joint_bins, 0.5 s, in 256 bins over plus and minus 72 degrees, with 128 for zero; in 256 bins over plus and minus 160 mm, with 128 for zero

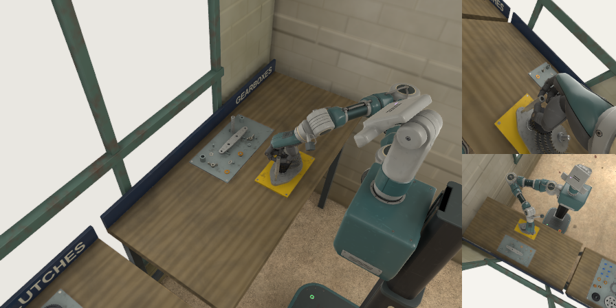R joints 71 80 -74 140 61 -57 48, 414 -165 125, 2 11 -99, 94 34 6, 3, tips 18 33 106, 19 58 108, 7 44 67, -10 41 59, -21 41 54. Torso joints 649. Base. Camera 64 644 1091, 39 -56 -73, -82 -57 0

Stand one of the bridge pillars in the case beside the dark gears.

120 127 123 127 115 134 132 0 128 128 128 128 128 128 128 128 128 128 128 128 128 128 128 128 128 128 128
